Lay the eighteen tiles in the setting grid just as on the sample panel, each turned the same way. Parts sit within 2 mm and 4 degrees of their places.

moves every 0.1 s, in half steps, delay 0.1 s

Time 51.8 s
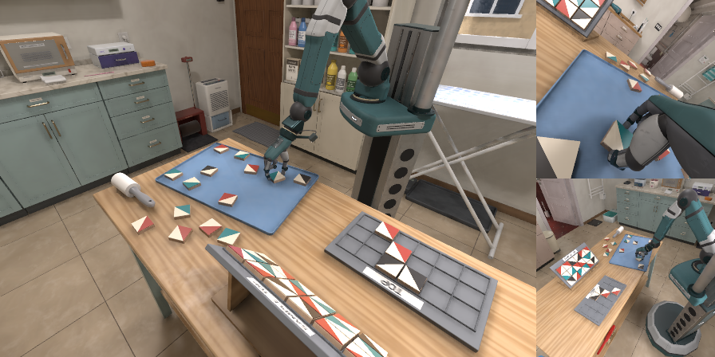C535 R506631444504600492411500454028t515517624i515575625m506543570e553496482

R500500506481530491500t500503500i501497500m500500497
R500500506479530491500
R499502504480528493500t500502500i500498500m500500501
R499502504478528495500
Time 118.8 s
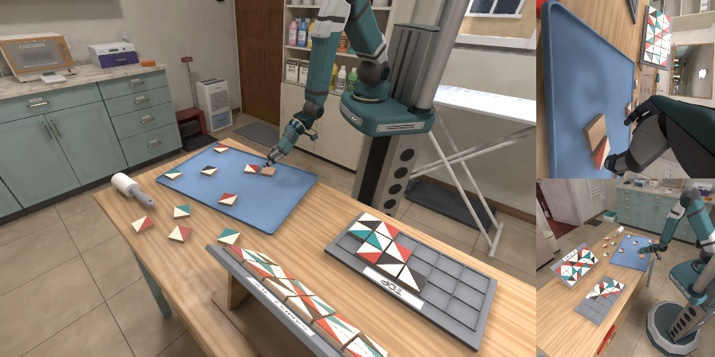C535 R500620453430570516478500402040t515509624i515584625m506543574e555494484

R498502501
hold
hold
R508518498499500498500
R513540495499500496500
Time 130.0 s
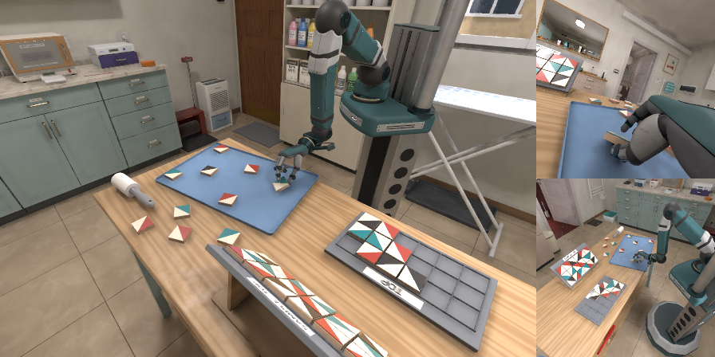C535 R513627432474577442415453477015t515526625i516568626m506543575e546513469

R515496502500500494500
R508486500506502484500
R502478499512502476500
R497472497517502471500
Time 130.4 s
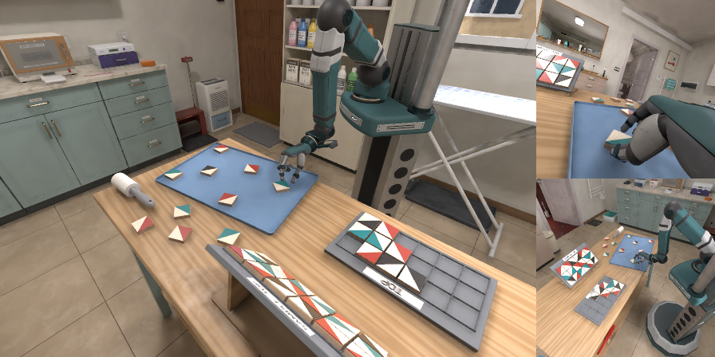C535 R516626433479579443412459476015t515526625i516568626m506543575e547511469

R495472497521504468500
R495474497520502472500
R496482499512502484500
hold
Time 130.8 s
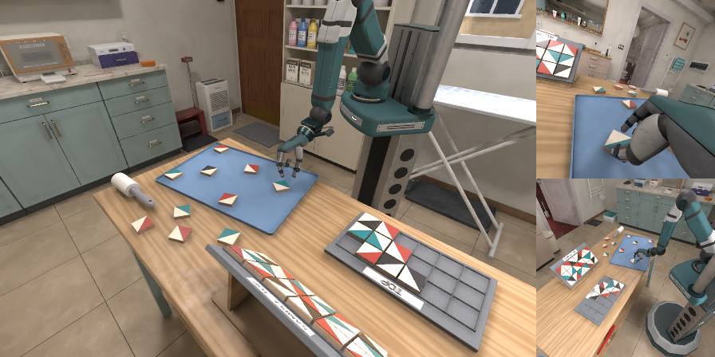C535 R516621432495589454405481474015t515526625i516568626m506543575e557496477

hold
hold
R500500500500500500500
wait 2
R499484502501500498500t500489500i499511500
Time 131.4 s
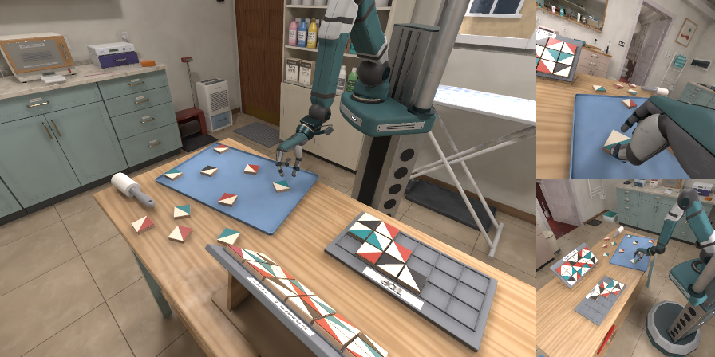C535 R516621432496589455405483474015t515526625i516568626m506543575e558494478

R491468504505502497500t500483500i499517500
R474472511512504489500
R458488515516506483500
R464508512518504483500
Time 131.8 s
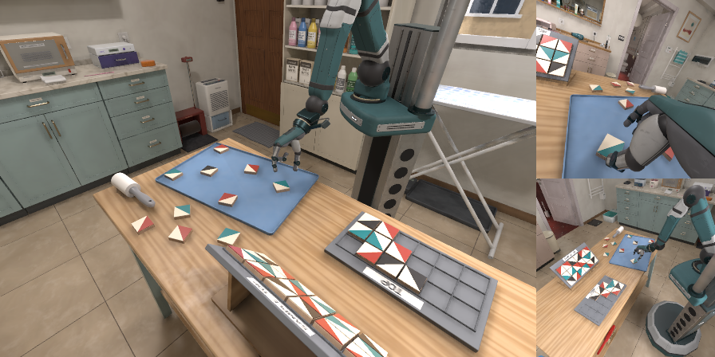C535 R511616434501592462403492476039t515510625i515584626m506543575e562489484

R477522508515502486500
R489518505508500492500
R497506503503500497500
hold
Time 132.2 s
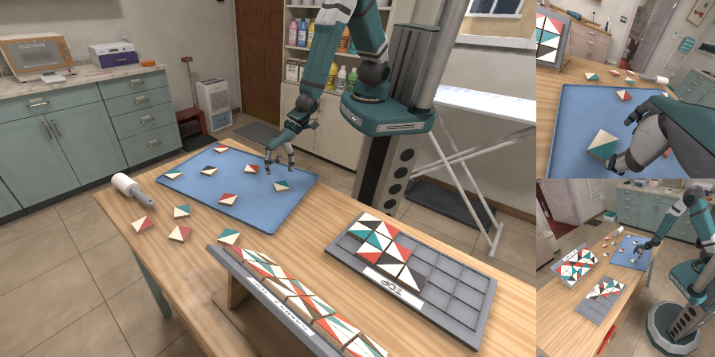C535 R509620435508594468403500476040t515509625i515584626m506543575e560491484

hold
R498500501
hold
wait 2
R501510489500498500500
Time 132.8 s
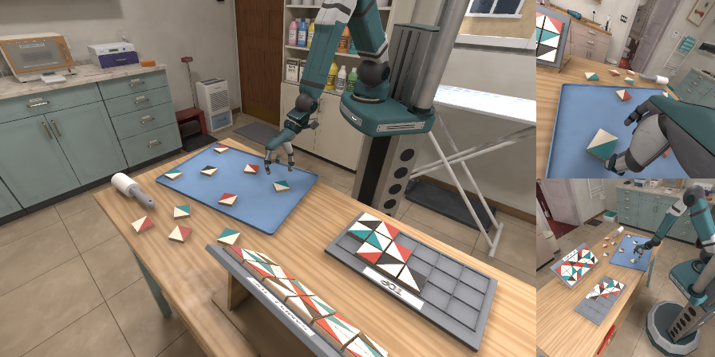C535 R509620436508595468403500477040t515509625i515584626m506543575e560490484

R503520481500494500500
R504532476502492499500
R505538478502494499500
R504540484500496500500
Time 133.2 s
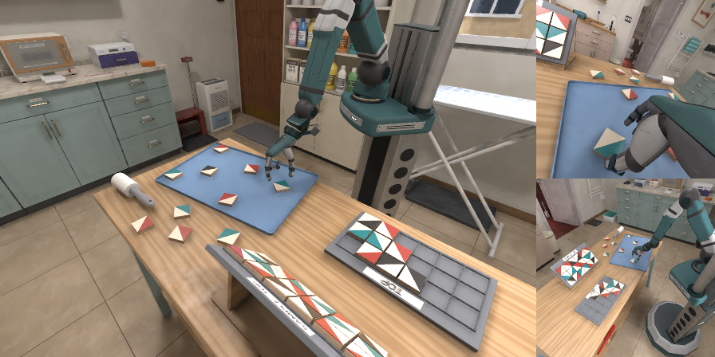C535 R509625432509595470404501473040t515509625i515584626m506543575e558493481

R502536493
R500522500t501509500i501492500m500500499
R500508500t500504500i500496500m499500500
R500502500t500504500i500496500m499500500
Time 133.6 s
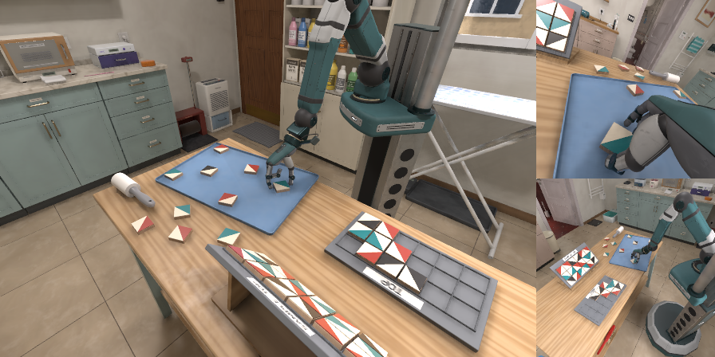C535 R510631430509595470404500472035t515512625i515581626m506543574e554499476

R500500500498502501500t500503500i500497500m500500501
Rm501500500
Rt500500499
Rt501510498i501488498m500500498
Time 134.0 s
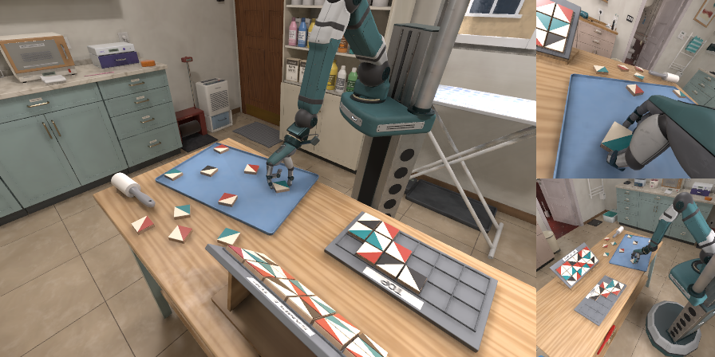C535 R510631430509595469404500472030t515515624i515577626m507543574e554499476

Rt501514498i502485497m500500497
R501500502498502499500t501512499i501488498m500500497
R501500502491510498500t501509499i501491499m500500497
R501500504484518496500t500507499i500494499m500500497
R502502506478522495500t500505500i500495500m500500497
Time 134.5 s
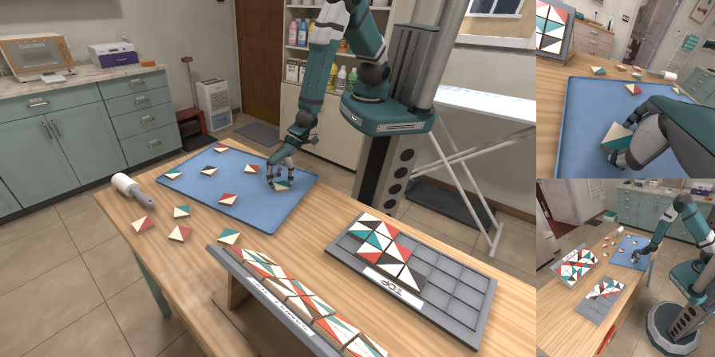C535 R510631430508592463402500479028t515517624i515575625m506544570e553500476

R502502506476524496500t500503500i500496500m500500497
R502502506474522496500i500497500
R502504506475522498500t500502500m500501500
R501504504473520499500i500498500m500500502
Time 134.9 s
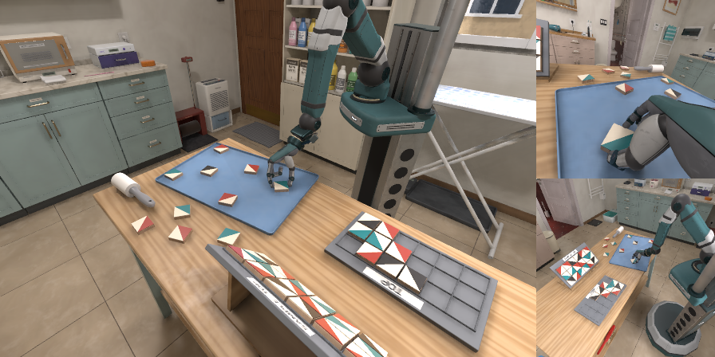C535 R510631431503585447400500494029t515516625i515575626m506544567e551502475

R503504503475516500500t501504499i501497499m500500503
R501500502485510500500t501509499i501492499m500500502
R501494502t501513498i502487498m500500498
R503470497498500501500t501519497i502481496
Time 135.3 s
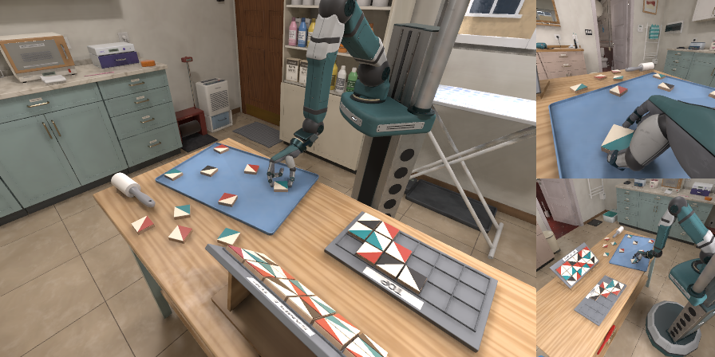C535 R510631431498577436400500504028t515516624i515575625m506544570e549505473

R512450489500496500500t501521496i502480495m500500497
R533448467500488500500m500500497
R553460443500482500500t502518497i502483496m500500497
R564478429500478500500t502517497i502484497m500500497
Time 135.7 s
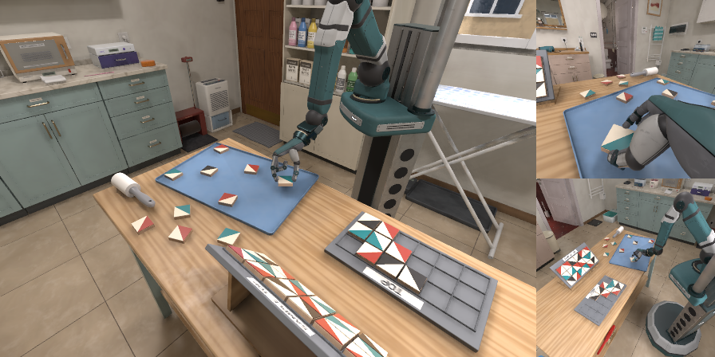C535 R514622426501577436400500498027t515517624i515574625m506544566e555498476

R571492425500476500500t501516497i501486497m500501498
R573498423500476500500t501515498m500501498
R575500423500476500500t501514498i501487498
R575500423500476500500t501513498
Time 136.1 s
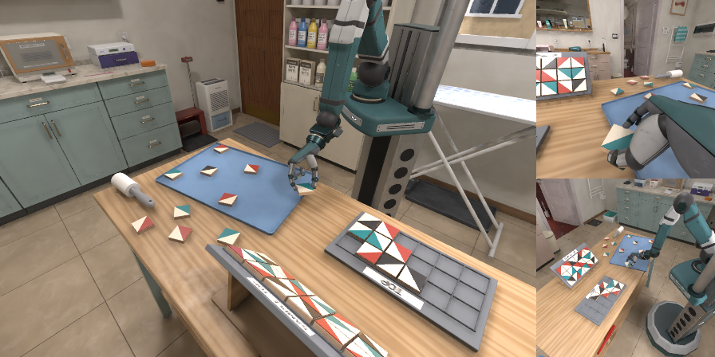C535 R531620409513577437402500479028t515517624i514574625m506545563e565497468

R575500423500476500500i502488498
R575500423500478500500t501512498i502489498
R575500423500478500500t500510498i501490498
R575498423498478501500t500510499
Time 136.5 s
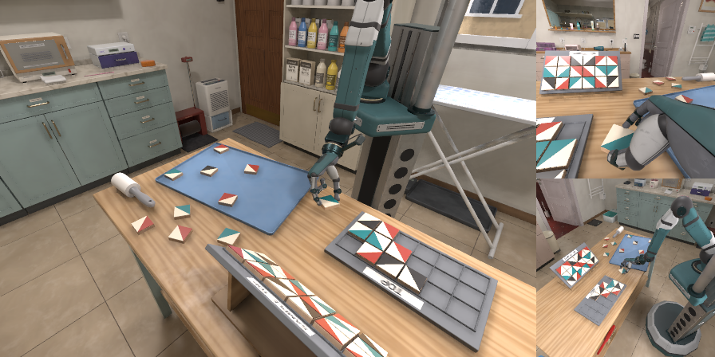C535 R544620395522577440406500465028t515517624i515575625m506545563e571498463

R575498423498480499500t500511498i501489498
R575498423499480498500t501514498i502486498
R575500423500480500500t501515498
R573500425500482500500
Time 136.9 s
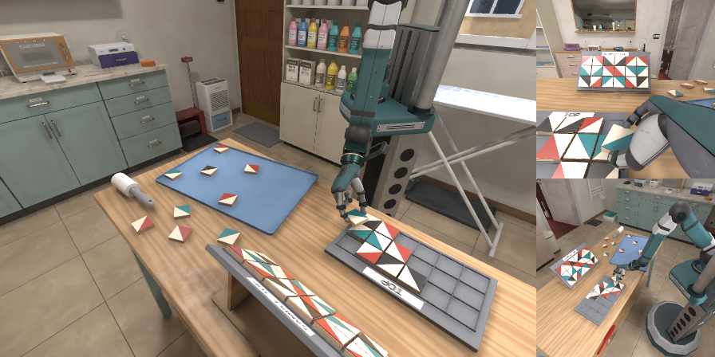C535 R560620378531577444413500451028t515517624i515574625m506545563e578500457

R573498425500482500500
R573498425500482500500t501513498i501487497
R573500425498484501500t501511499i501488498
R573500425498484499500t501510499i501490498
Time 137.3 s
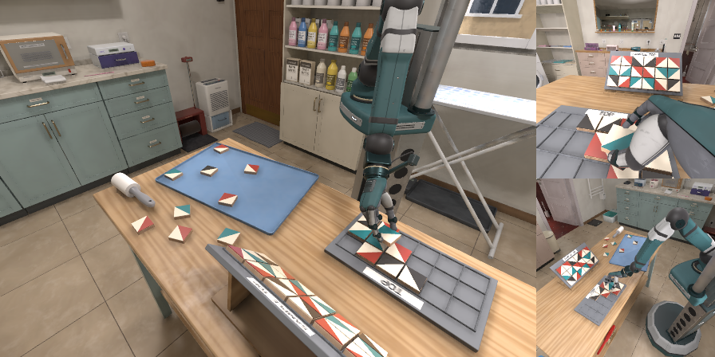C535 R575620362538577449420500440028t515517624i515575625m506545563e585504451

R573498425499486498500
R573500425500486500500
R570502428500486500500t501512498
R557510442498490501500t501513498i501488498
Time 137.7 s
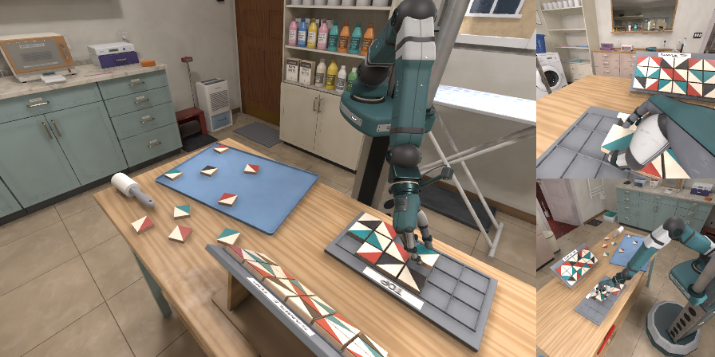C535 R591621346544577454427500432028t515516624i515574625m506545563e592510445

R543518458498492501500t502514498
R521514478i501487498
R507504494
hold
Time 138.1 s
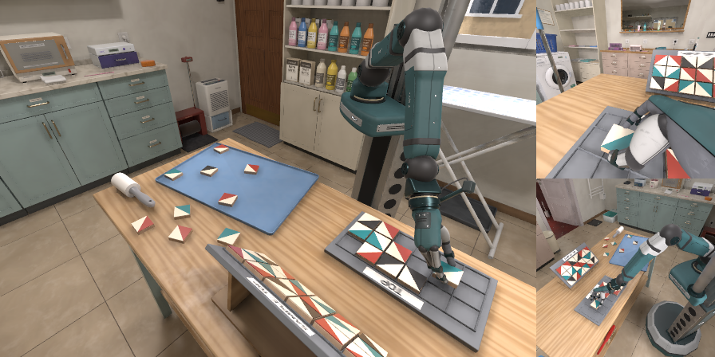C535 R599623338546577456430500428028t515517624i515575625m506545563e596517440

hold
R500500500t501512498i502488498
hold
Rt500511498i501489498
hold
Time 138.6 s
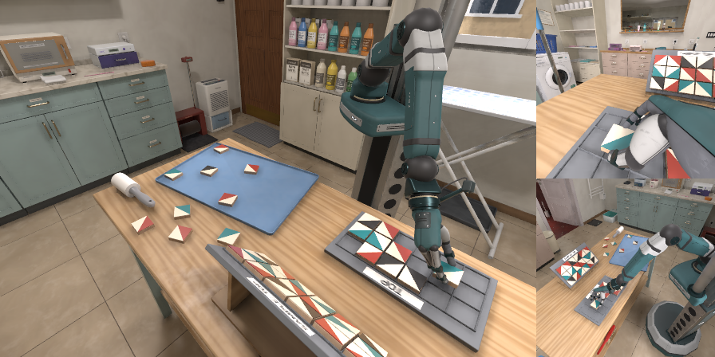C535 R599623339546577455430500428028t515517624i515575626m506545563e596517440

Rt501512498i501488498
Rt501513498i502487498
hold
R499502502
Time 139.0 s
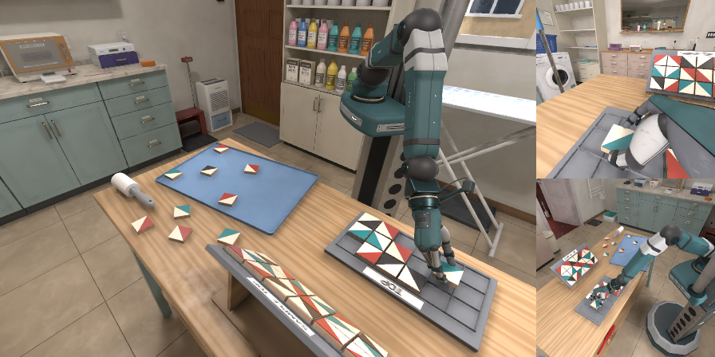C535 R599623339546577455430500428028t515517624i515575625m506545563e596517440

R497506503499502498500t501514498
R499516502
R501522502
R501520502
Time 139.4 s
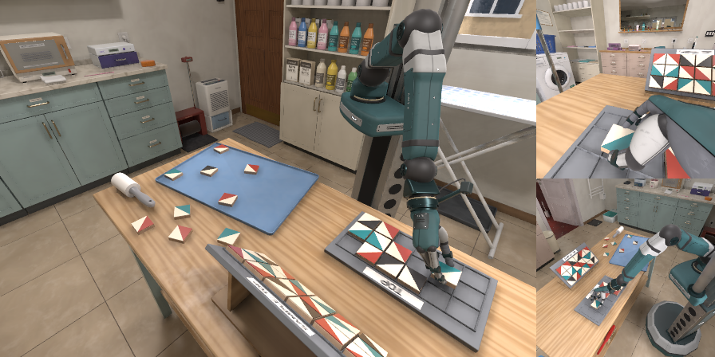C535 R598625339546576455430500429028t515517624i516575626m506545563e596518440

R500512500
hold
Rt501510499i501490499
Rt500503500i500497500
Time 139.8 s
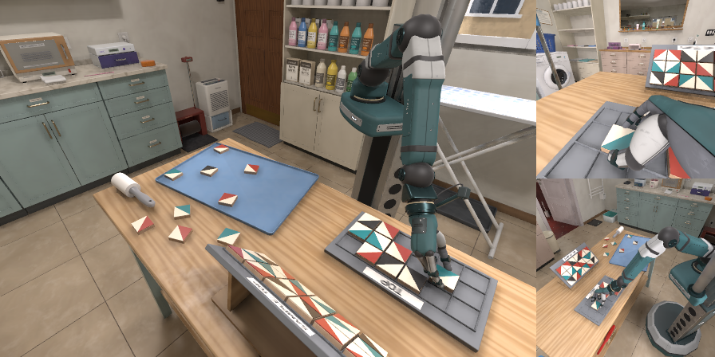C535 R599628339546576455430500429028t515517624i516575626m506545563e596520439

R498498501t500499500i500501500
R498496501t500497500i500503500
R501494502t500495500i500505500
Rt500493500i500507500m500499505
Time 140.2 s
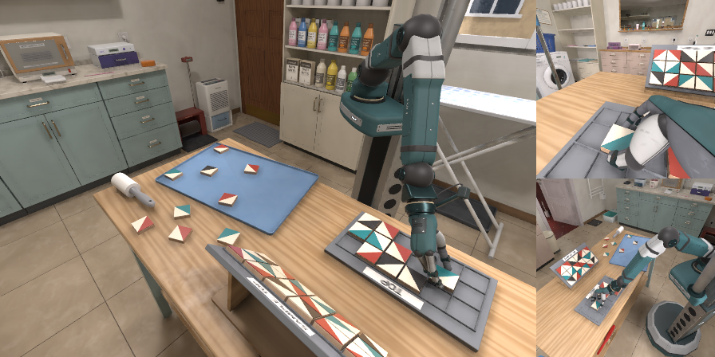C535 R598628339546576455430500429031t515515624i515577626m506545563e596520439

Rt500496500m500499506
Ri500503499m500501507
Rm500500506
R498496501t500499500i500501500m500500505
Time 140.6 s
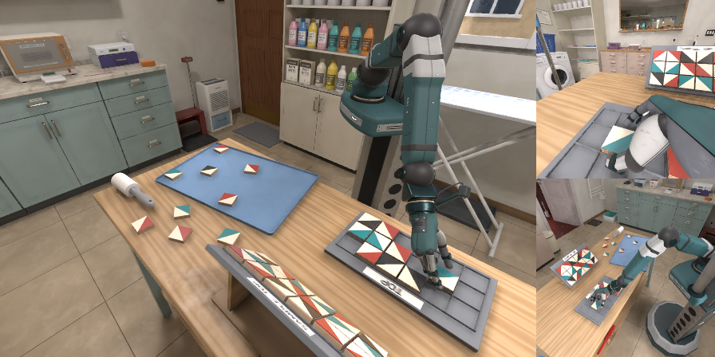C535 R598627339546576455430500429039t515510624i515583625m506544569e596520439

R491474504500502500500m500499504
R481450513500504500500
R455452533498508499500
R431470551498514499500
